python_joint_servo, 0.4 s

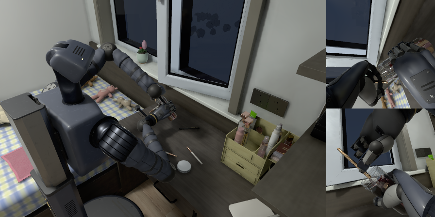R joints 32 12 -66 97 121 68 -54, 601 29 124, 85 39 -35, 52 -57 64, 38, tips 14 21 125, 20 84 128, 4 63 125, -13 74 121, -28 83 109. L joints 114 3 -121 98 67 -97 82, 550 80 185, 6 66 -75, -99 -3 -11, 0, tips 15 -37 106, 19 -53 108, 6 -45 63, -10 -43 56, -22 -42 51. Torso joints 605. Base. Camera -226 -704 880, 60 55 -57, 68 -74 0
right.servo_j([0.560, 0.217, -1.145, 1.694, 2.116, 1.190, -0.936])
right.gripper.move(0.038)
right.move_thumb(0.014, 0.021, 0.125)
right.move_index(0.020, 0.084, 0.128)
right.move_middle(0.004, 0.063, 0.125)
right.move_ring(-0.013, 0.074, 0.121)
right.move_little(-0.028, 0.083, 0.109)
left.servo_j([1.990, 0.052, -2.116, 1.711, 1.166, -1.688, 1.436])
left.gripper.move(0.000)
left.move_thumb(0.015, -0.037, 0.106)
left.move_index(0.019, -0.053, 0.108)
left.move_middle(0.006, -0.045, 0.063)
left.move_ring(-0.010, -0.043, 0.056)
left.move_little(-0.022, -0.042, 0.051)
torso.move(0.605)
base.move(0.000, 0.000, 0.000)

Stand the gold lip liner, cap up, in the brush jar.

right.servo_j([0.562, 0.206, -1.140, 1.701, 2.130, 1.202, -0.958])
right.gripper.move(0.022)
right.move_thumb(0.017, 0.054, 0.118)
right.move_index(0.021, 0.071, 0.128)
right.move_middle(0.004, 0.053, 0.122)
right.move_ring(-0.012, 0.073, 0.121)
right.move_little(-0.028, 0.077, 0.110)
left.servo_j([2.016, 0.089, -2.110, 1.753, 1.171, -1.692, 1.430])
left.move_thumb(0.020, -0.044, 0.104)
left.move_index(0.020, -0.046, 0.104)
left.move_little(-0.021, -0.042, 0.052)
